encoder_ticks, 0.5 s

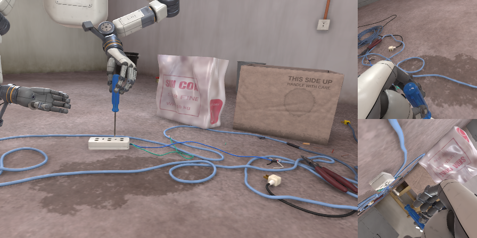R joints 26 20 -79 31 -4 66 -73, 391 -25 122, 74 67 3, -64 72 -28, 50, tips 15 14 124, 21 79 125, 4 79 125, -12 80 122, -27 82 109. L joints 58 42 -108 108 6 -78 148, 436 157 198, 30 -21 -93, -70 -71 -6, 11, tips 14 -34 123, 21 -59 126, 3 -61 124, -13 -52 122, -28 -55 109. Torso joints 15. Camera 1246 157 329, -93 25 -26, 24 97 7
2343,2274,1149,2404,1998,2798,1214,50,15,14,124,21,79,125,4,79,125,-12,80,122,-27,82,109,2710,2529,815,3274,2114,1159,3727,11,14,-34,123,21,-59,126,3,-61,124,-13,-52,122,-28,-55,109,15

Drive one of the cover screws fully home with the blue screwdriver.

2343,2277,1150,2409,1998,2795,1215,50,15,14,125,21,79,125,4,80,125,-12,80,122,-27,82,109,2621,2247,1050,2944,2353,784,4011,1,15,-62,111,20,-42,120,5,-44,116,-13,-52,122,-28,-56,109,14
